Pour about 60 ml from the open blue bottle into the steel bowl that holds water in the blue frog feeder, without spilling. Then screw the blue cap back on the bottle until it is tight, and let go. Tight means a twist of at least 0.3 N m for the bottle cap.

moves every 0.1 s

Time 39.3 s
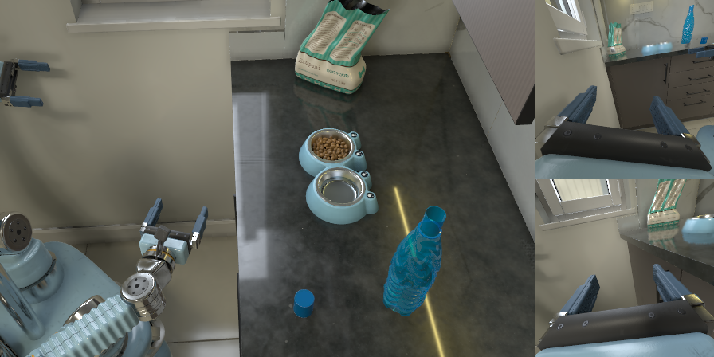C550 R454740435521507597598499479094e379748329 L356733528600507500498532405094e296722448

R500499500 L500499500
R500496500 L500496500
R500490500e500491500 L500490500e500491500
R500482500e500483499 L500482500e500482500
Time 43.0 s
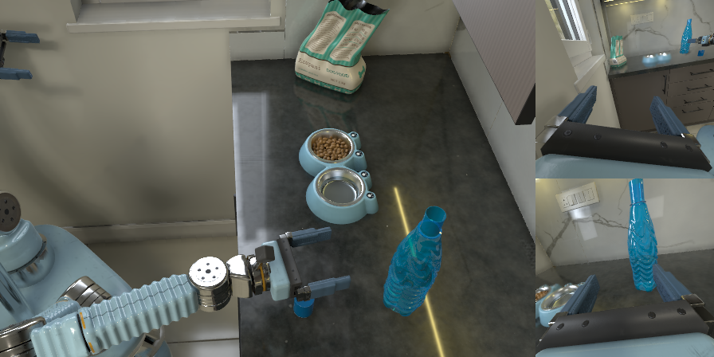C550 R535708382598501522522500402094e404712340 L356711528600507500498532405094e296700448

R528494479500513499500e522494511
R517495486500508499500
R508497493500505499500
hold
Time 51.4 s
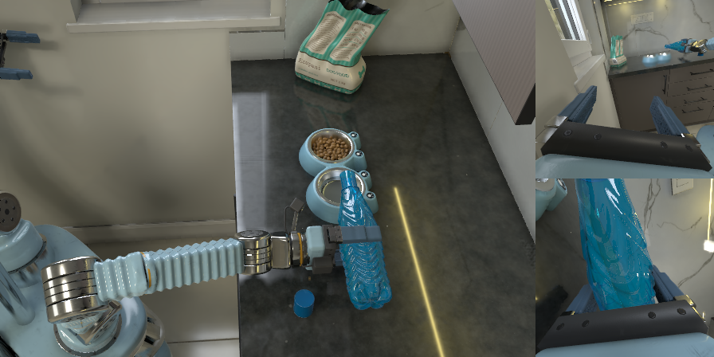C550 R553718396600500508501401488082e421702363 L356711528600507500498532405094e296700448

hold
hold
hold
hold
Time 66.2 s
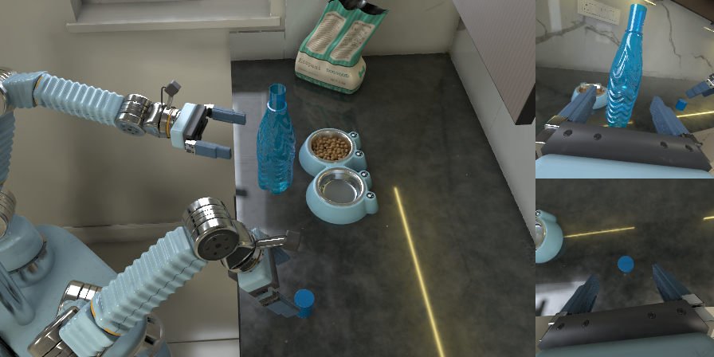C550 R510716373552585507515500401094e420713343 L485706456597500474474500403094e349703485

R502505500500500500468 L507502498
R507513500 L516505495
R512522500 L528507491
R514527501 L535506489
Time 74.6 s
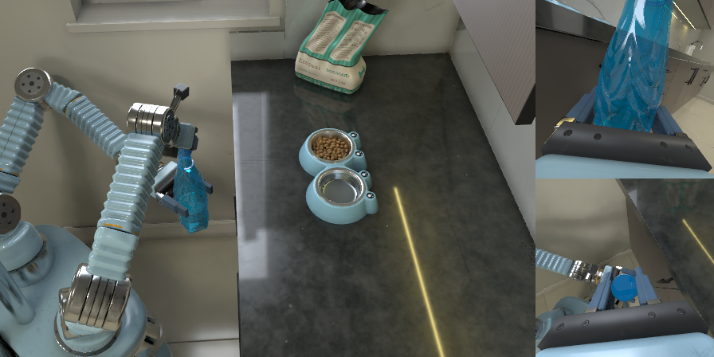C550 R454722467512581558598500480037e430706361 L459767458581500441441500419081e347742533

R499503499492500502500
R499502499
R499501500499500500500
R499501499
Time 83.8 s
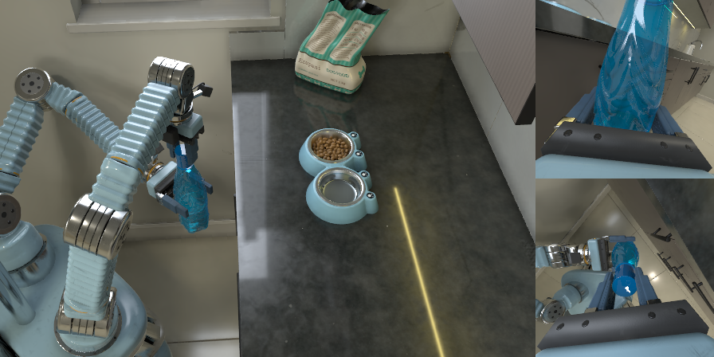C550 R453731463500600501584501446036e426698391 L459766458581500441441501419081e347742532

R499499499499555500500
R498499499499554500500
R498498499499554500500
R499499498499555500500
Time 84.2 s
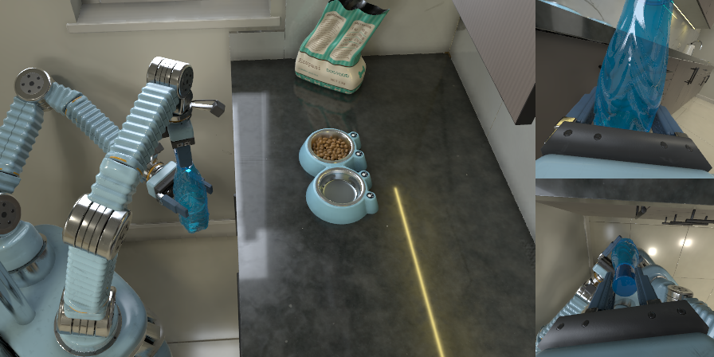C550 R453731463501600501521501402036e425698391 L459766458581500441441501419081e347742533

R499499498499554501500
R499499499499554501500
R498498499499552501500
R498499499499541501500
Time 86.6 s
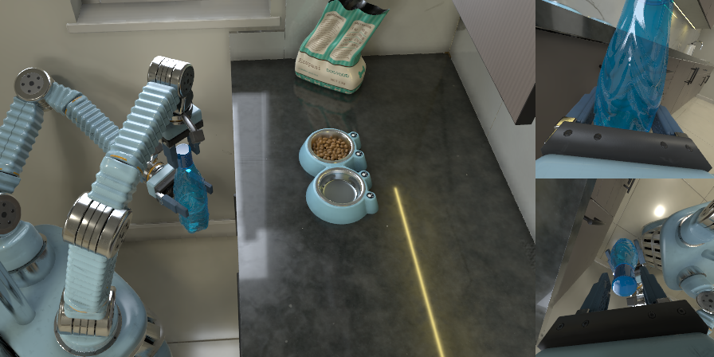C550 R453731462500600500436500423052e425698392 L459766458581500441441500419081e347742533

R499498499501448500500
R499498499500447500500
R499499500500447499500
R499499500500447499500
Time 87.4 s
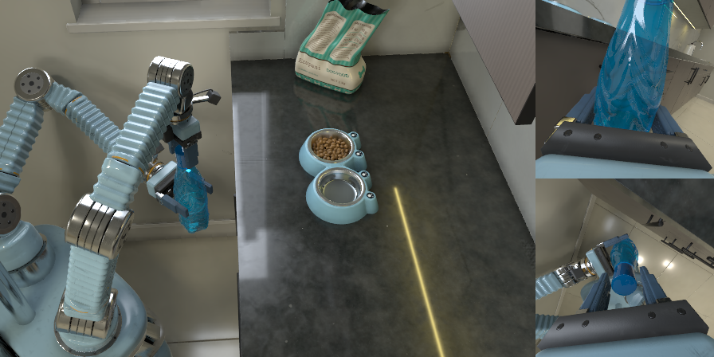C550 R453731462500600500575500434052e426698392 L459766458581500441441500419081e347742533

R499499499500447500500
R499498499500446500500
R499498500500447500500
R499499500500448500500
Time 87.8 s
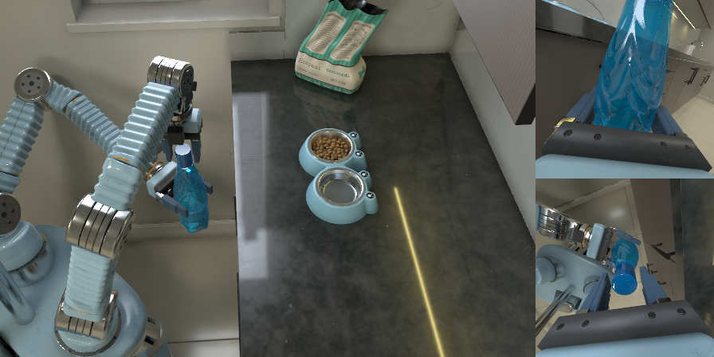C550 R453731462500600500600500505052e427698392 L459766458581500441441500419081e347742533

R499499500501447500500
R499498499501448500500
R499498499500448500500
R499499500500451500500
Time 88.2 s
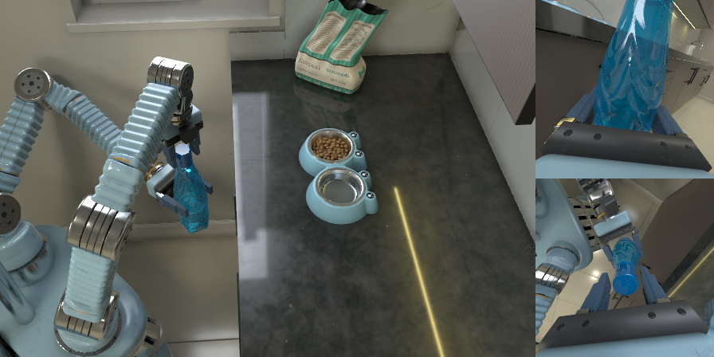C550 R453731462500600500575500566052e427699391 L459766458581500441441500419081e347742533

R500499500500459500500
R499498499500471500500
R499498499500486500500
hold
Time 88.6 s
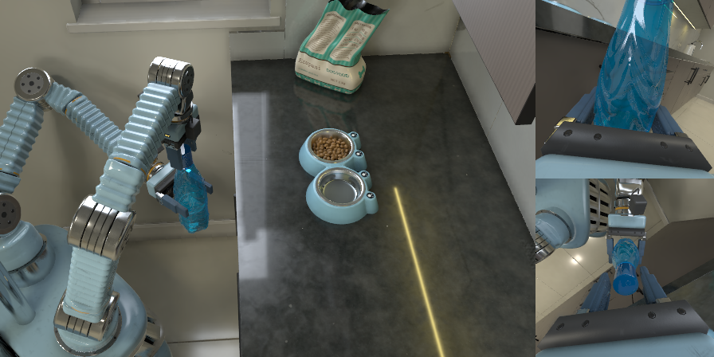C550 R453731462500600500539500592052e427699391 L459766458581500441441500419081e347742533

hold
R499499500500501499460
R499499500500500499460
R499498500500500500460
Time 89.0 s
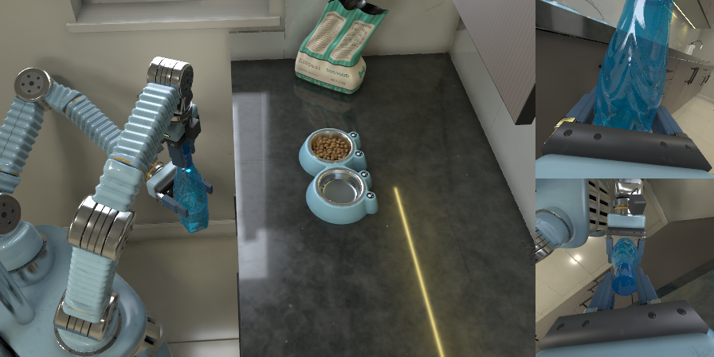C550 R453731462500600500539500592037e427699391 L459766458581500441441501419081e347742532

R499498499500500500490
R499499499500502500490
R499499499500513500490
R499498499500528500500
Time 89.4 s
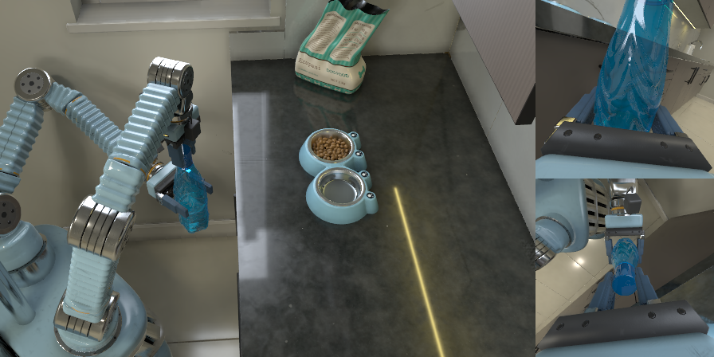C550 R453731462500600500546500589036e427699391 L459766458581500441441501419081e347742533

R499498499500542500500
R499499499500551500500
R499499500500554500500
R499499500500556500500
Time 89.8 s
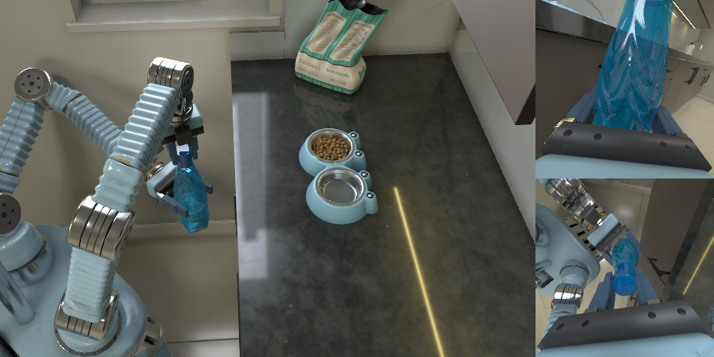C550 R453731462500600501592500540036e427699391 L459766458581500441441500419081e347742533

R499498499500556500500
R499498499500555500500
R499499499500555500500
R499499499499555500500
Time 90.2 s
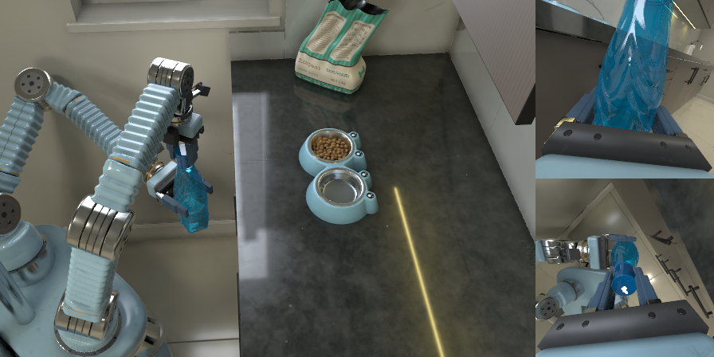C550 R453731462500600501587500451036e427699391 L459766458581500441441500419081e347742533

R499499499499556500500
R499498499499555500500
R499499499499555500500
R499499499499556500500
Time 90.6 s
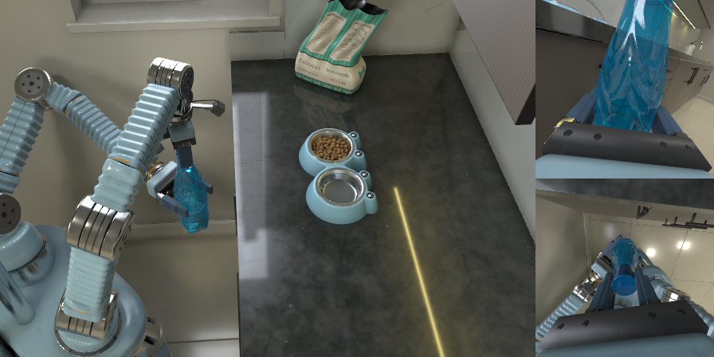C550 R453731462500600501525501403036e426698391 L459766458581500441441500419081e347742532

R499499499499555500500
R499498499499555501500
R499499499499556501500
R499499499499554500500
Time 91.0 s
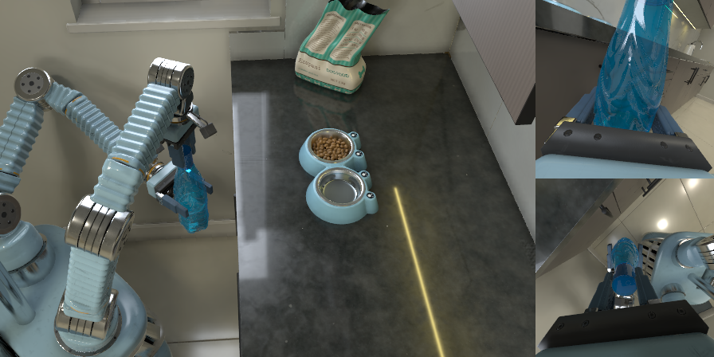C550 R453731462500600501448501415036e426698391 L459766458581500441441500419081e347742533

R498499499499547500500
R499498499499537501500
R499498499500529501500
R499499499500524501500
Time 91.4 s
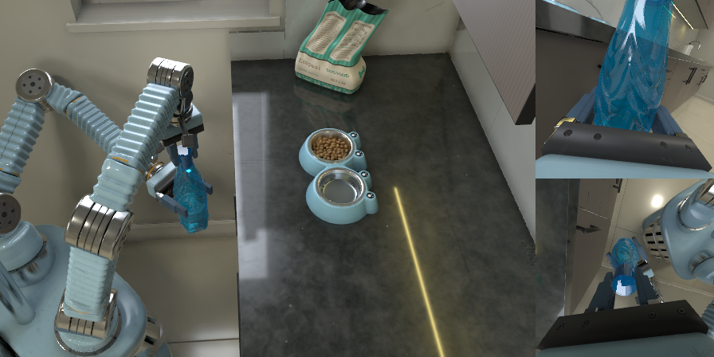C550 R453731462500600501413501450036e426698391 L459766458580500440440500420081e347744533

R499499499500518500500
R499498499499515501500
R499498500500510501500 L500498501500497500500
R499498500500506500500
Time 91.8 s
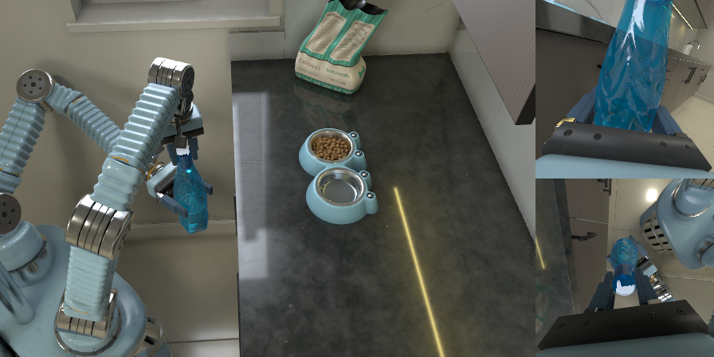C550 R453732462500600500407500463037e426698391 L459766458580500439439500420080e347744534

hold
hold
R499498499500503500528
hold
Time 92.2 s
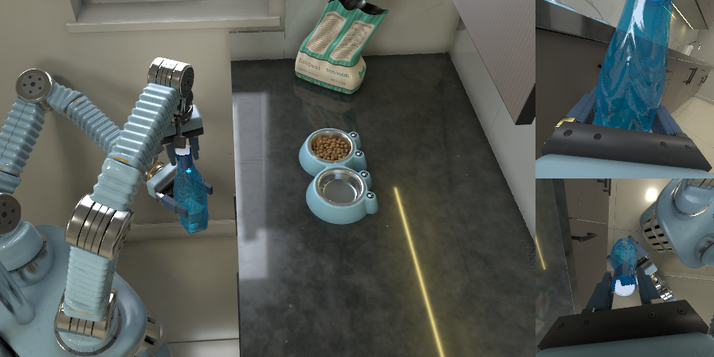C550 R453731462500600500407500464042e426698391 L459767458580500440440500420080e347744533

hold
R499499500
R500498500
R499489500500499500500 L499497499500501500500
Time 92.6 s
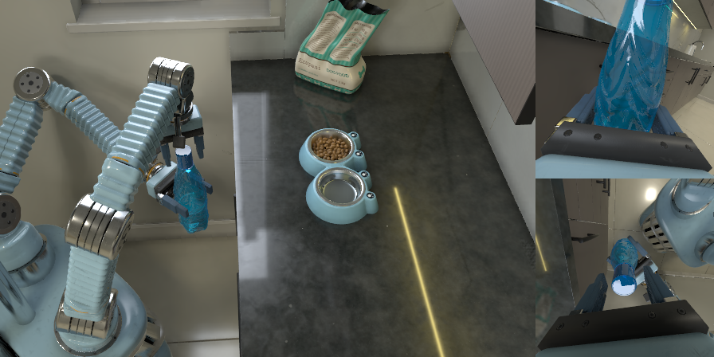C550 R453731462500600500406500466065e426698391 L459767458581500442442500419080e347741532

R500479498500497499500
R504471491501496497500 L500491499500500500500
R511468480502497494500 L501483497
R518476469504500490500 L502468494500498500500
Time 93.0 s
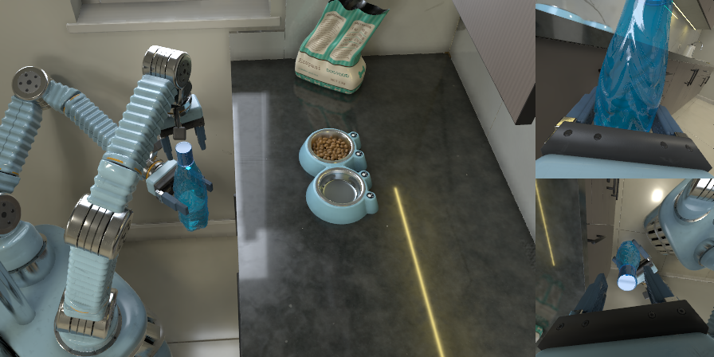C550 R456721458504600502408504462065e426698391 L460763458581500441441500419080e346740532

R524489461505503487500 L503456493500497500500
R527495457505504486500 L503448492501496499500
R527496456505504486500 L504445492500496499500e491470479
R527496456505504486500e498511455 L504444491500496499500e492474480
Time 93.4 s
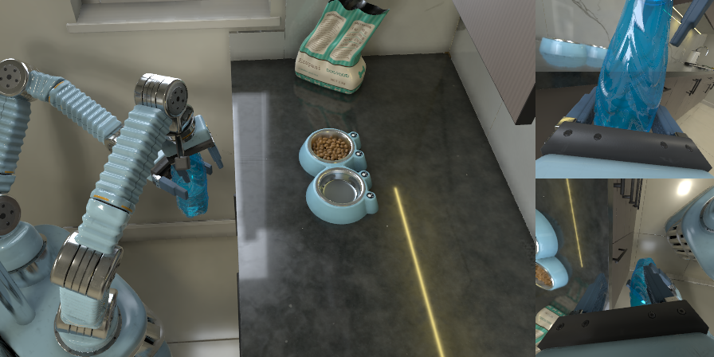C550 R468718439525596510409527468065e424700373 L462741454584501446446500416080e343726523

R527496457505505486500e499513457 L504444491500496499500e493476480
R526495458504505486500 L503443492500496499500e493477479
R523495460504504487500 L503444492500497500500e495480480
R518496470503503490500 L503444492500496500500e497482480
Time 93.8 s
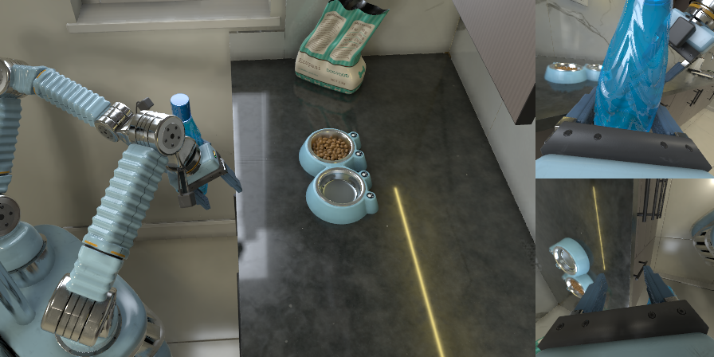C550 R479717422544589514414546476065e423706356 L464719451587501450450500413080e340717515

R511497480502502493500 L505445492500496499500e501484480
R505497490501501496500 L518456494499495499500
L534470496499493499500
L546485497500492499500
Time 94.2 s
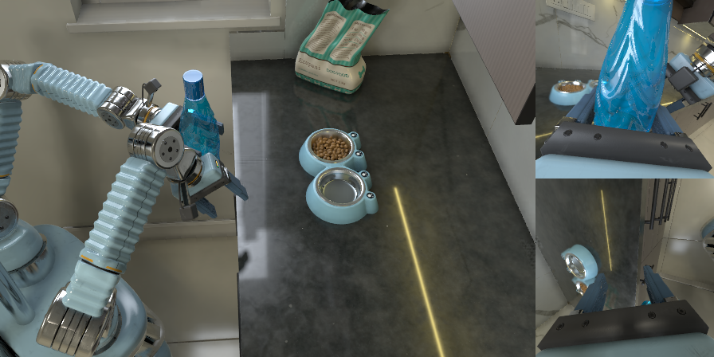C550 R482716419548587515416550478065e422708351 L474703448590500457457500410080e345711505

L550493499500492499500
L553498500500492500500
L554500501500492500500
L551500500500492500500
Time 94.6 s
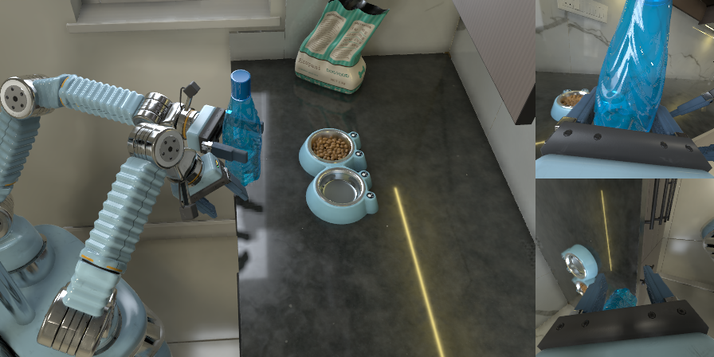C550 R482716419548587515416550478065e422708351 L497703448594500467467500406080e363711491

L547501500500492500500
L536505500500494500500
L523510501500496500500
L512512502
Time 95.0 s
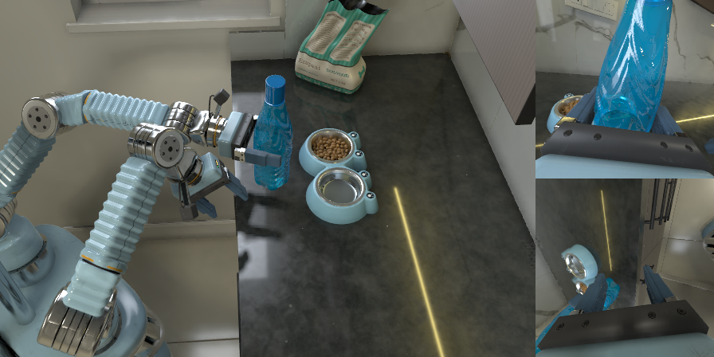C550 R482716419548587515416550478065e422708351 L511706448596500473473500404080e376716481

L505511501
L501508501
L499505500
hold
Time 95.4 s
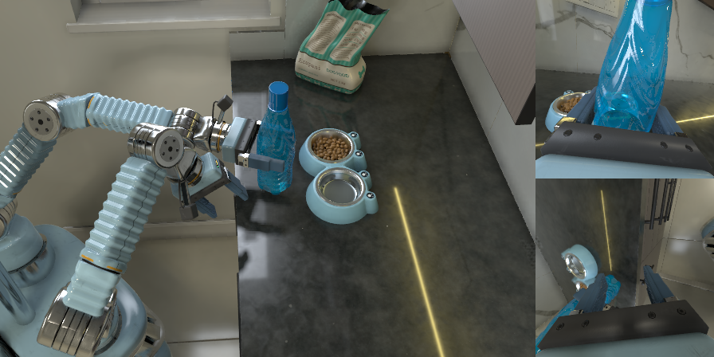C550 R482716419548587515416550478065e422708351 L512709448597500474474500403080e377716480

hold
hold
L499500500500500500514
hold
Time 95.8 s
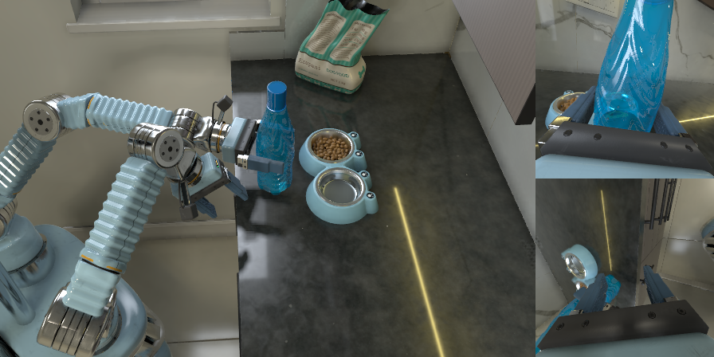C550 R482716419548587515416550478065e422708351 L512710449597500474474500403089e377716480

hold
hold
L495498500
L490498502
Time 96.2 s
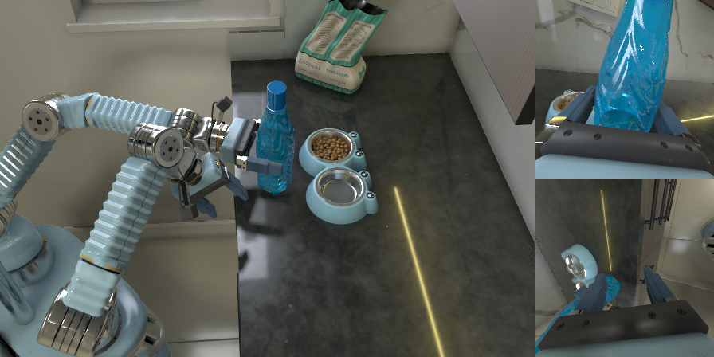C550 R482716419548587515416550478065e422708351 L511710449597500474474500403094e377716480

L481496505
L469495509
L460493510
L456493511
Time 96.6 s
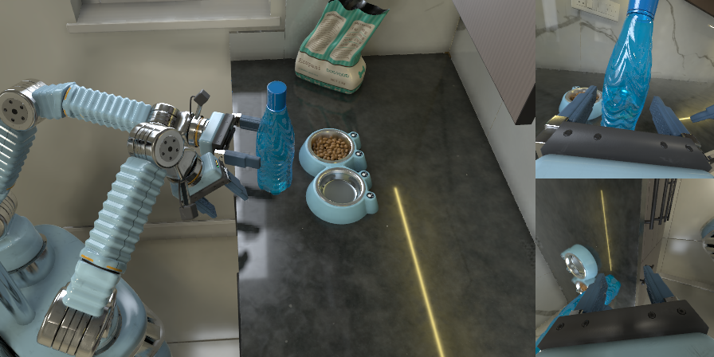C550 R482716419548587515416550478065e422708351 L498708452597500474474500403094e365708481

L456494511
L457494511
L463494510e465491510
L474496507e476495508
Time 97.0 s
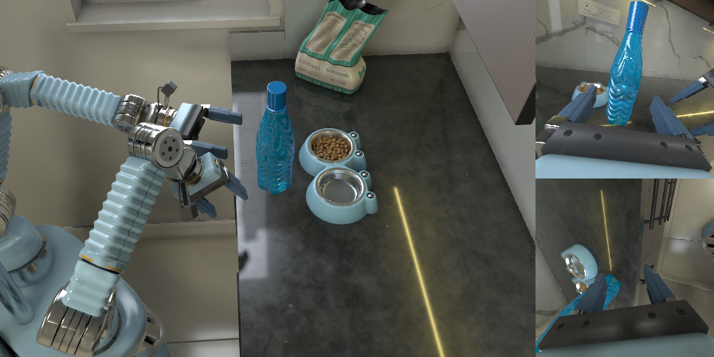C550 R482716419548587515416550478065e422708351 L482706457597500474474500403094e347702484

L484498503e486498505
L493498500e494500503
Le499500502
L499498500
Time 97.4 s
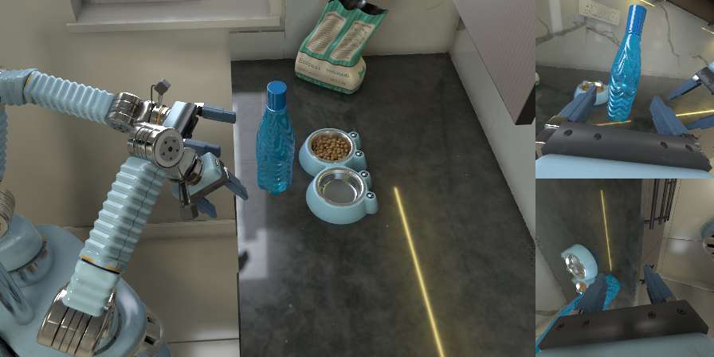C550 R482716419548587515416550478065e422708351 L480706457597500474474500403094e344701486

hold
hold
hold
hold
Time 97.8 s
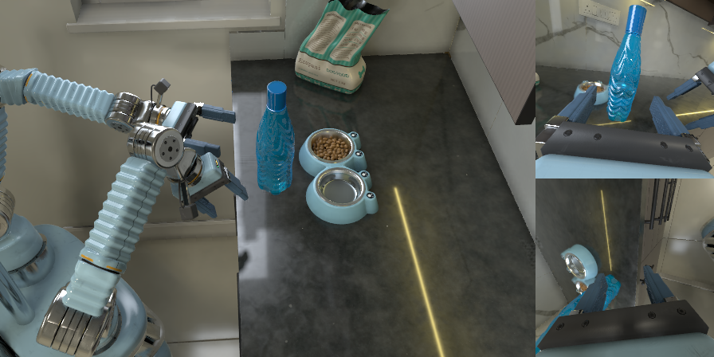C550 R482716419548587515416550478065e422708351 L479706457597500474474500403094e344701486

hold
hold
hold
hold
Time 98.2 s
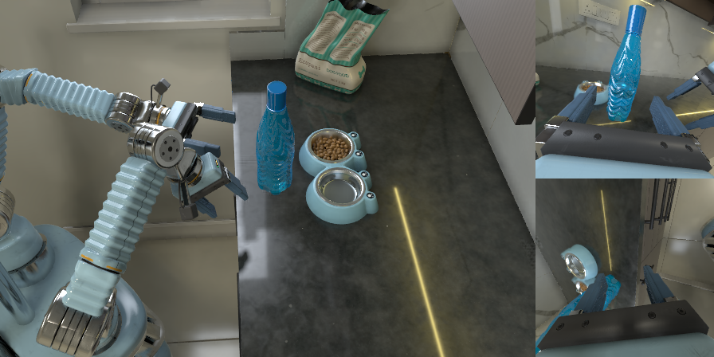C550 R482716419548587515416550478065e422708351 L480706457597500474474500403094e344701486

hold
hold
hold
hold
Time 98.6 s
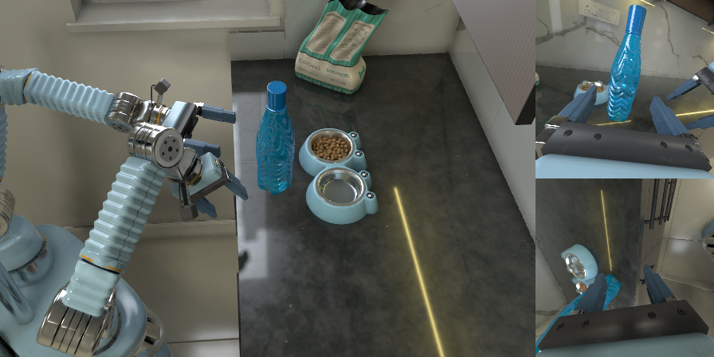C550 R482716419548587515416550478065e422708351 L480706457597500474474500403094e344701486

done
